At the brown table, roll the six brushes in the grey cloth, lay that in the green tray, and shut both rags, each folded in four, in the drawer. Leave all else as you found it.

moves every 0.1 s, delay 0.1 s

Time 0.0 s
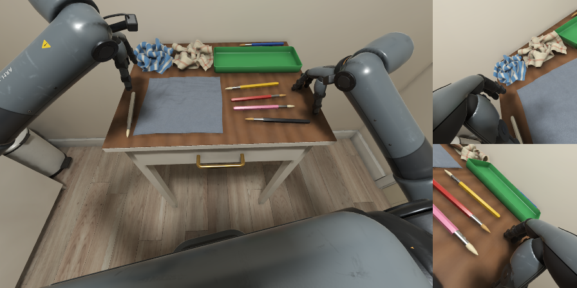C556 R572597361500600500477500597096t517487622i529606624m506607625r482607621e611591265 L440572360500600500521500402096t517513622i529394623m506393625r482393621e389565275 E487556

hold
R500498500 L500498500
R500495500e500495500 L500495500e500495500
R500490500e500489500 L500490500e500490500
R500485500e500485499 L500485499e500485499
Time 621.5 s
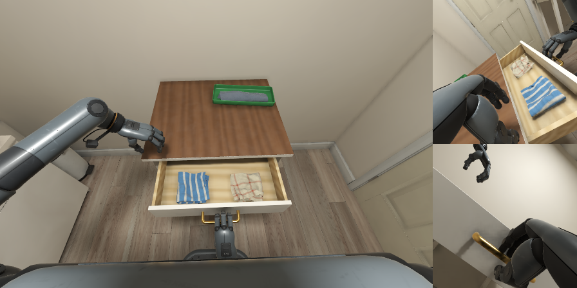C553 R503680290497564577497423564021t517529622i525565624m506568624r485569621e575617219 L439634344506600501401506488049t517486623i527420625m506420624r484420621e381579261 E498554

Rt500498501i500501501m500498500r500497500
Rt500503500i500496500m500495500r501494500
Rt500503500i500496500r500494500
Rt500504500i500495500m500495500
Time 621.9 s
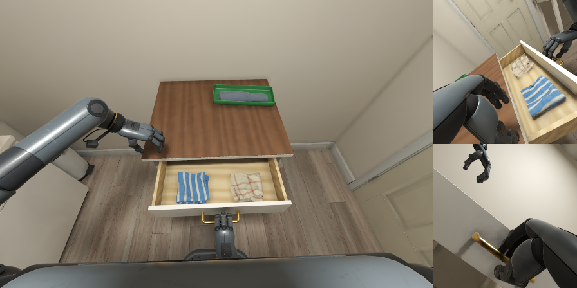C553 R503680290497564577497423564019t517529623i525564625m506565624r486564621e575617219 L439634344506600501401506488049t517486623i527420625m506420624r484420621e381579261 E498554

Rt500503500i500496500m500495500r501494500
Rt500503500i500495500m500495500r501494500
Rt500503500i500495500m500495500r501494500
Rt500503500i500495500m500495500r500499499
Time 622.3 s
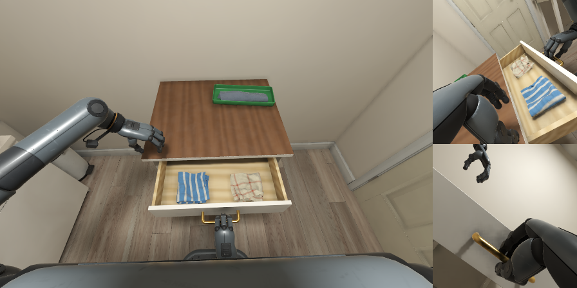C553 R503680290497564577497423564009t517533623i525559625m506559625r487558622e575617219 L439634344506600501401506488049t517486623i527420625m506420624r484420621e381579261 E498554

Rt500504500i500495500m500495500
Rt500504500i500495500m500495500
Rt500506498i500496498m500498499r500498499
Rt502517493i499490495m500496497r500496499
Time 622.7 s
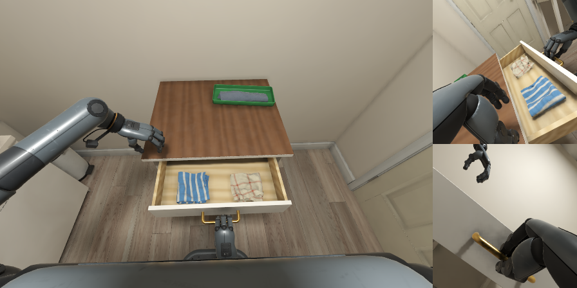C553 R503680290497564577497423564002t517536624i524555625m506554625r486558621e575617219 L439634344506600501401506488049t517486623i527420625m506420624r484420621e381579261 E498554

Rt504528487i499484492m500493495r500495498
Rt504528487i499484492r500495498
Ri499484493m500493497r500495498
Ri499484493
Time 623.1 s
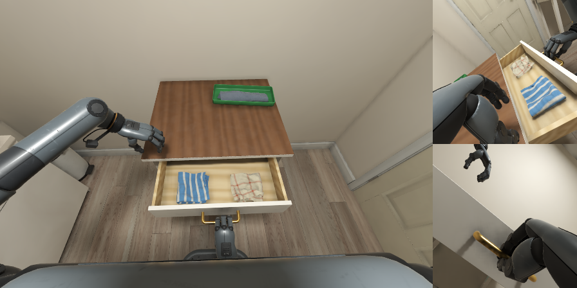C553 R503681290497565576497424565000t517540622i524552624m506552623r487556621e575617218 L439634343506600500401506488049t517486623i527420625m506420624r484420621e381579260 E498554

hold
Rr500495498
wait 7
R499496499m500495497r500497499
R499496501
R499496505
R499496510
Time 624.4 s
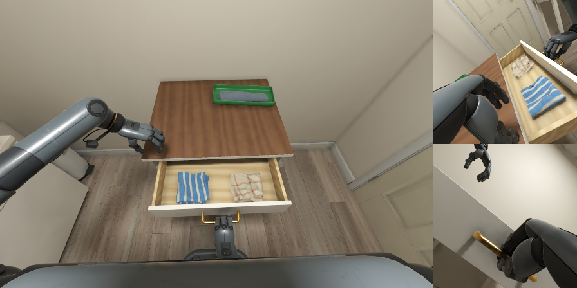C553 R503681291497565576497424565000t517540622i524551623m506550623r487555620e575617219 L439634344506600501401506488049t517486623i527420625m506420624r484420621e381579261 E498554

R499496516
R499495522t504527487i499487494m500496499r500498500
R499495527
R499495529
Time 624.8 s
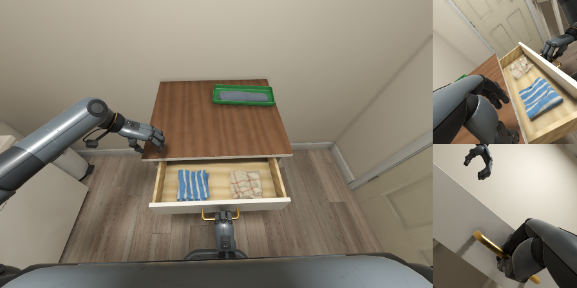C553 R502681297497564576497423564000t516540622i524548623m506548622r487552620e574618222 L439634344506600501401506488049t517486623i527420625m506420624r484420621e381579261 E498554

R500500495500500500500m500497498r500498499
R501500485t505528487i499487494
Ri499484492
Rm500495498
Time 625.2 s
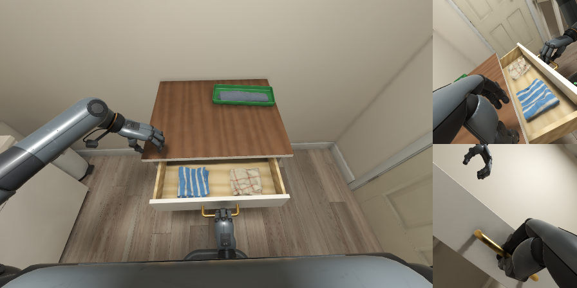C553 R503681297497564577497423564000t516542621i524551624m506549622r487552620e574619222 L439634343506600500401506488049t517486623i527420625m506420624r484420621e381579260 E498554

Rr500498499
hold
Rm500495497
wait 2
R499498497
R499498500
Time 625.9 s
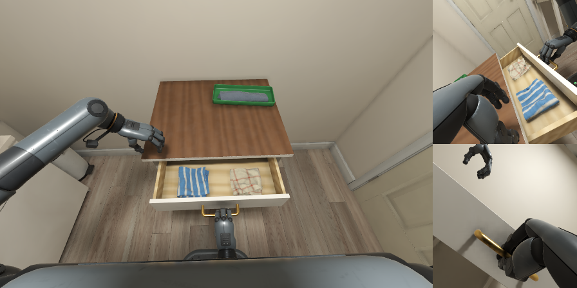C553 R503681297497564577497423564000t516542621i524551624m506549622r487552620e574619223 L439634343506600500401506488049t517486623i527420625m506420624r484420621e381579261 E498554

R499498504
R499498509
R499498516t505526487
R499497522
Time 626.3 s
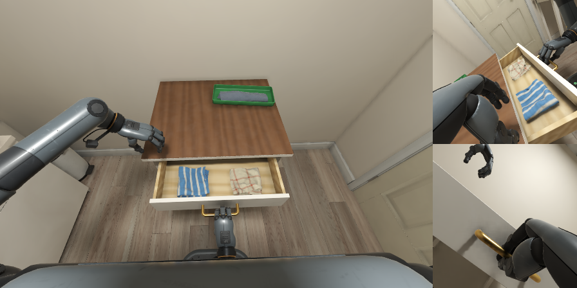C553 R502682300497565576496424564000t516542622i524549623m506549622r487550619e573619224 L439634344506600501401506488049t517486623i527420625m506420624r484420621e381579261 E498554

R500496527
R500497528
R500497527
R499497527
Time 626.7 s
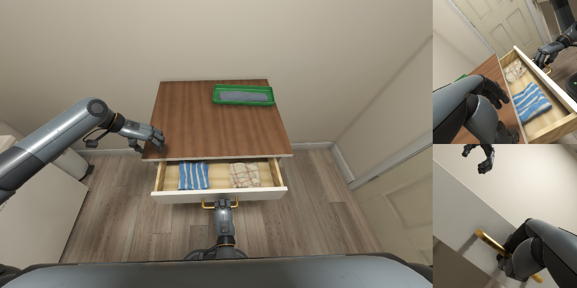C553 R502682309497564577496423564000t516541622i524549623m506548622r487550619e572620229 L439634344506600501401506488049t517486623i527420625m506420624r484420621e381579261 E498554

R499496527
R499497528
R499498528
R499498528
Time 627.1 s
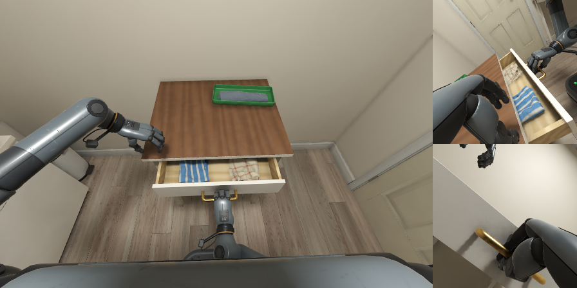C553 R502683318497564577496423563000t516541622i524549623m506548622r487550619e570621234 L439634344506600501401506488049t517486623i527420625m506420624r484420621e381579261 E498554

R499498527
R499498527
R499498525
R500499523
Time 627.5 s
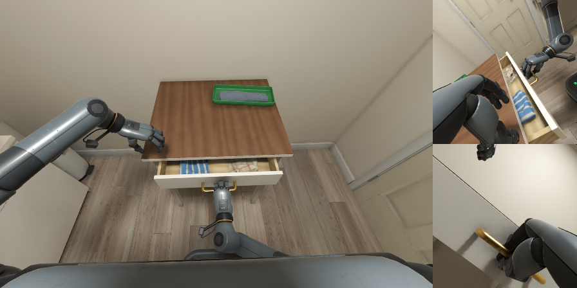C553 R501683327497564577496423563000t516541622i524549623m506547622r487550619e568622240 L439634344506600501401506488049t517486623i527420625m506420624r484420621e381579261 E498554

R500499519
R500499516
R500499513
R500499511
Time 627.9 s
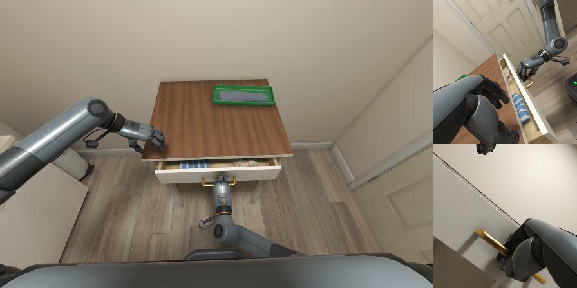C553 R501683333497564577496423563000t516542622i524549623m506547622r487550619e567622244 L439634344506600501401506488049t517486623i527420625m506420624r484420621e381579261 E498554

R500499508
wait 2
R500499505
R500499508
R500499510
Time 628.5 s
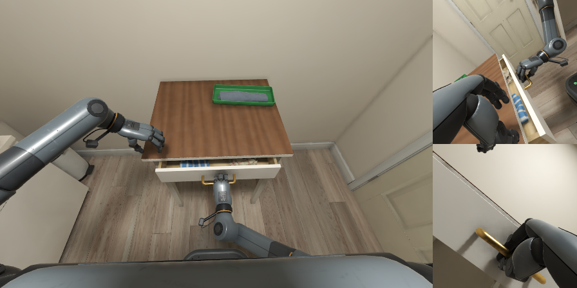C553 R501683335497564577496423564000t516542622i524549623m506547622r487550619e566622246 L439634344506600501401506488049t517486623i527420625m506420624r484420621e381579261 E498554

R500499511
R500499511
R500499511
R500499510
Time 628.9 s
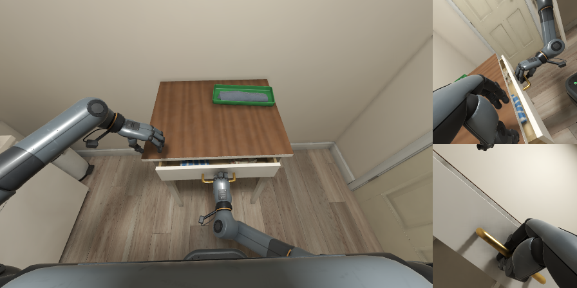C553 R501683337497564577496423563000t516542622i524549623m506547622r487550619e566622247 L439634344506600501401506488049t517486623i527420625m506420624r484420621e381579261 E498554

R500499510
R500499510
R500499511
R500499511
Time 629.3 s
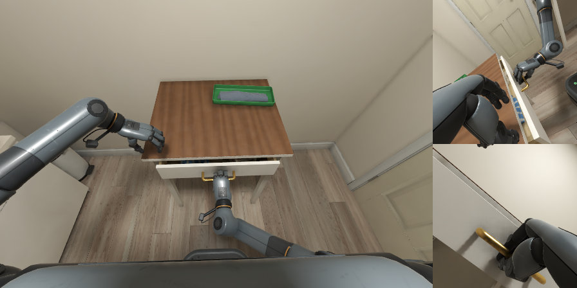C553 R501683339497564577496423563000t516542622i524549623m506547622r487550619e565622249 L439634344506600501401506488049t517486623i527420625m506420624r484420621e381579261 E498554

R500499511
R500499511
R500499511
R500499510
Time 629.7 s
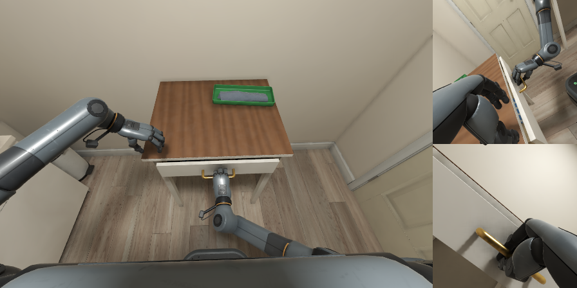C553 R501683342497564577496423563000t516542622i524549623m506547622r487550619e564622250 L439634344506600501401506488049t517486623i527420625m506420624r484420621e381579261 E498554

R501499510
R501499511
R500499511
R500499511
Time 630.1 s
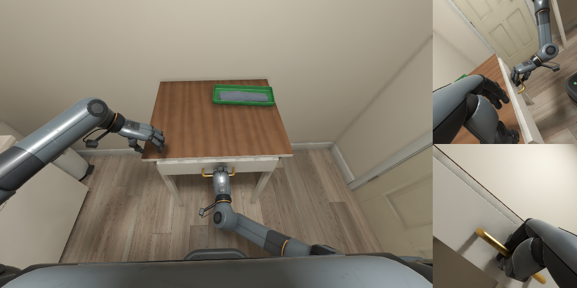C553 R501683345497564577496423563000t516542622i524549623m506547622r487550619e564622252 L439634344506600501401506488049t517486623i527420625m506420624r484420621e381579261 E498554

R501499511
R501499510
R501499509
R501499508
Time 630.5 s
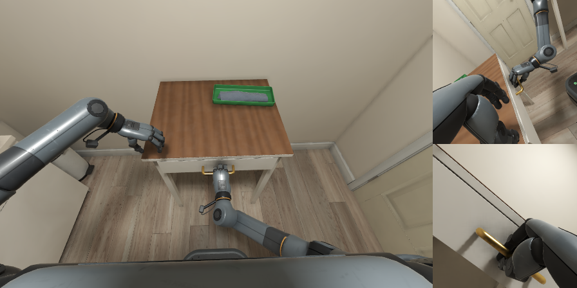C553 R501683347497564577496423563000t516542622i524549623m506547622r487550619e563621254 L439634344506600501401506488049t517486623i527420625m506420624r484420621e381579261 E498554

R501499508
R501499508
R501499509
R501499509
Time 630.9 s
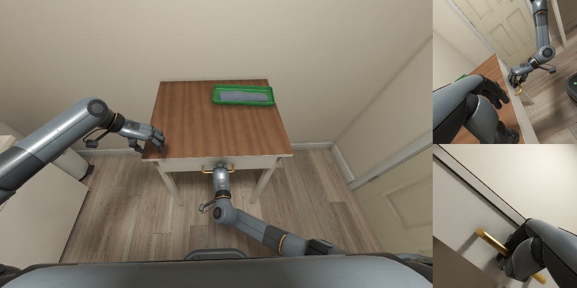C553 R500683349497564577496423563000t516542622i524549623m506547622r487550619e562621255 L439634344506600501401506488049t517486623i527420625m506420624r484420621e381579261 E498554

R501499508
R501499508
R501499508
R501499509
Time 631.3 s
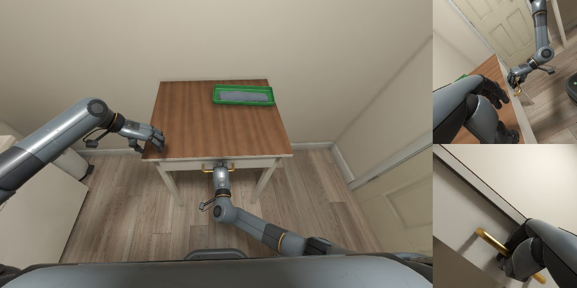C553 R500683350498564577496423563000t516542622i524549623m506547622r487550619e562621256 L439634344506600501401506488049t517486623i527420625m506420624r484420621e381579261 E498554

R501499509
R501500509
R501500510
R501500510
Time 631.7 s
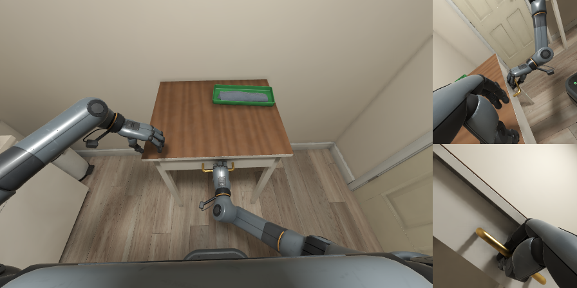C553 R500683351498563577496423563000t516541622i524549623m506546621r487550619e561621257 L439634344506600501401506488049t517486623i527420625m506420624r484420621e381579262 E498554

R500501501500500500500
R501500501499500500500
hold
Ri499485493
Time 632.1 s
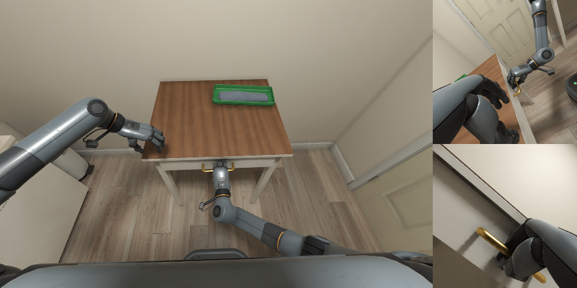C553 R500683350498563578496422563000t516542622i524549623m506547622r487550619e562621256 L439634344506600501401506488049t517486623i527420625m506420624r484420621e381579261 E498554

hold
hold
R501498502499500501500
R501498500t504520492i499490495m500499500r500501501
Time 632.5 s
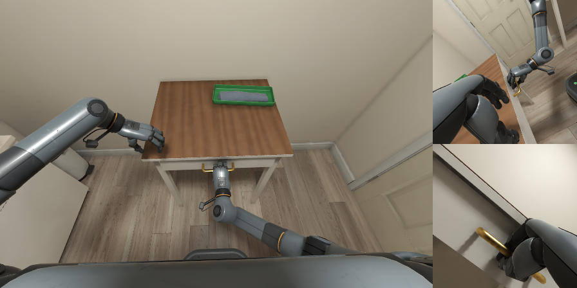C553 R500683350498563577496423563000t516542622i524549624m506547622r487550619e562621256 L439634344506600501401506488049t517486623i527420625m506420624r484420621e381579261 E498554

R501497499t502504498i500503499m500508501r499508502
R501496498t501496501i501506500m500509502r499506502
R501496497t501489502i501512501m500511502r499510501
R501498497499500500500t500491502i501506501m500511503r500503500
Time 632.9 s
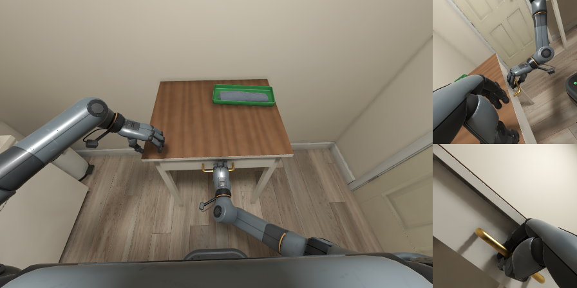C553 R501682349497564577496423564000t517540622i524553623m506551622r487556621e563621255 L439634344506600501401506488049t517486623i527420625m506420624r484420621e381579261 E498554

R501499497t500488501i501508501m500516503r499507500
R501500498t500497500i500502500r500502500
R501500499t500495500i501507500m500517502r499507500
R500499499t500500499i500503500m500513502r500503500
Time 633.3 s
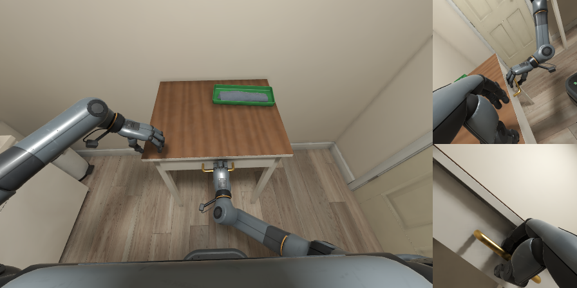C553 R501682348497564577497423564017t517528624i525562625m506562624r486563621e564621254 L439634344506600501401506488049t517486623i527420625m506420624r484420621e381579261 E498554

R500498498t500494500i501507500m500518501r499507500
R501497498t500498500i500503500m500513501r500502500
R501496497t500493500i501507500m500517500r499507500
R501495496t500497500i500503500m500511501r500503500
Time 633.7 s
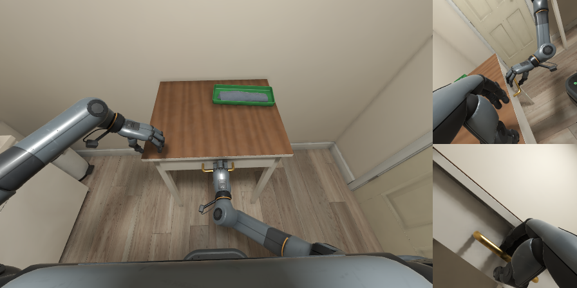C553 R501681347497564577497423564029t517525623i525569624m506573624r485569621e565621252 L439634344506600501401506488049t517486623i527420625m506420624r484420621e381579261 E498554

R501494494t500493500i501506500m500512500r499506500
R501492492t500496500m500508500
R501491489t500494500i501506500m500509500r499506500
R501489487m500506500
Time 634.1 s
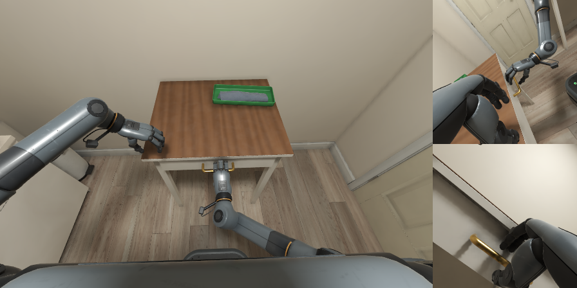C553 R501678343497564577497423564044t517519623i526575625m506583624r485575621e567621249 L439634344506600501401506488049t517486623i527420625m506420624r484420621e381579261 E498554

R503488486499500500500t500491500i501508500m500509500r499508500
R506487486498500500500t500487500i501512500r499512500
R508482482497499501500m500501500
R511477478497498501500t500497500i500502500m500494500r500502500
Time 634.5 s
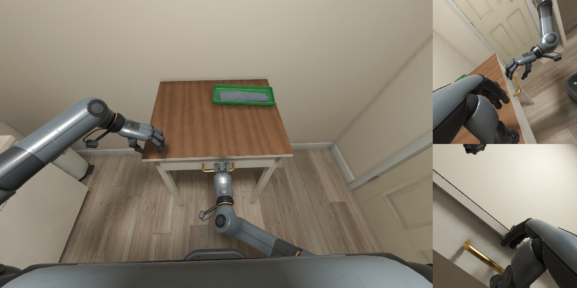C553 R502673338497565576497424565063t517509624i527585625m506593624r484585621e572621243 L439634344506600501401506488049t517486623i527420625m506420624r484420621e381579261 E498554

R513475477497499500500t500496500i500504500m500499500r500504500
R515475478496498500500t500491500i501509500m500507500r499509500
R518476481496497500500t500489500i501511500m500511500r499511500
R521477483496496500500
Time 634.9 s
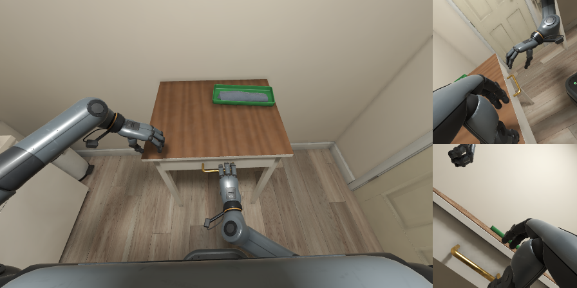C553 R507662328494570571495428570075t516501624i528593625m506593624r483593621e582617231 L439634344506600501401506488049t517486623i527420625m506420624r484420621e381579261 E498554

R523477484496496500500m500503500
R524477484496496499500
R524477485496496499500
R523477485496496500500
